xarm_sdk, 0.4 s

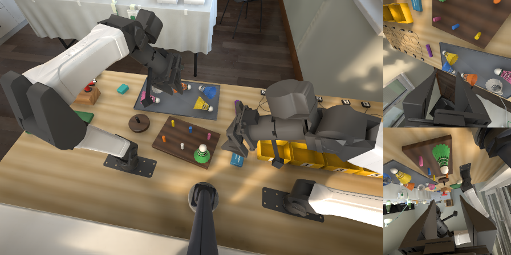R 145 -31 198, 10 79 -60, -99 13 1, 55. L 289 170 192, 30 -50 -81, 16 87 -47, 44. Camera -94 16 630, 50 12 -86, 24 -97 0
right.set_servo_cartesian([144.7, -31.4, 198.4, 179.1, 53.0, -98.2])
right.set_gripper_position(622)
left.set_servo_cartesian([289.0, 169.7, 192.0, -149.9, 19.9, -179.5])
left.set_gripper_position(501)

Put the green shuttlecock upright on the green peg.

finish()
